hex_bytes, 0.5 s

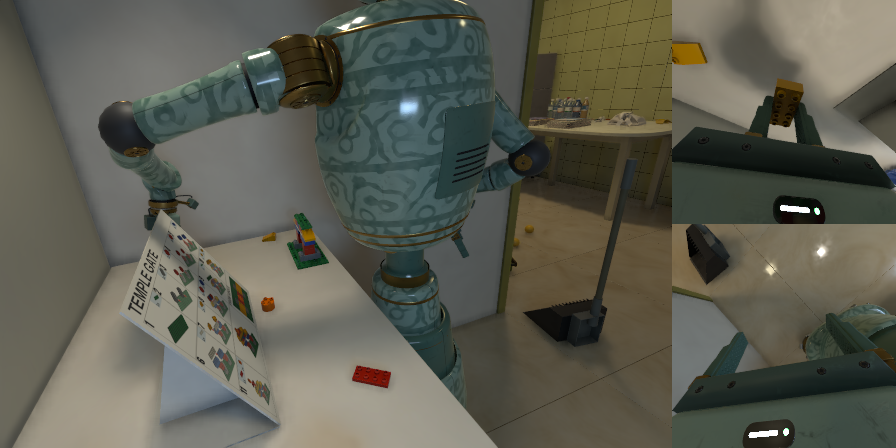R 381 508 1021, 45 89 -5, -18 3 -98, 110. L -496 380 829, -15 98 -13, 68 1 -74, 30. Base. Camera 1240, -3 37 93, 100 8 0

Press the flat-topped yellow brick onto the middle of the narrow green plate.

800800800800800800000D14A255AA72A80B3ACD01800800800
